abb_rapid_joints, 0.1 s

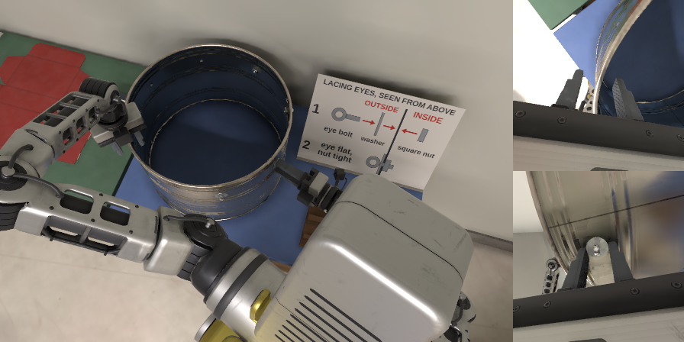R joints 55 3 -93 74 1 22 -36, 361 258 204, -7 100 0, 0 0 -100, 30. L joints 42 136 -72 113 -64 62 44, 147 566 267, 0 0 -100, 93 -37 0, 44. Torso joints 476. Base. Camera -7 46 1117, 32 25 -91, 64 -77 1
T_ROB_R: MoveAbsJ [55.0,2.6,-92.7,74.4,0.7,21.8,-35.9], vmax, fine, tool0;
T_ROB_R: g_MoveTo 30.0;
T_ROB_L: MoveAbsJ [41.7,136.4,-72.2,112.6,-63.8,61.7,43.7], vmax, fine, tool0;
T_ROB_L: g_MoveTo 43.9;
Set_torso [475.6];
Set_base [0.0,0.0,0.0];

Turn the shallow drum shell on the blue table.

T_ROB_R: g_MoveTo 0.0;
T_ROB_L: g_MoveTo 3.9;
Set_base [-0.1,0.0,0.0];
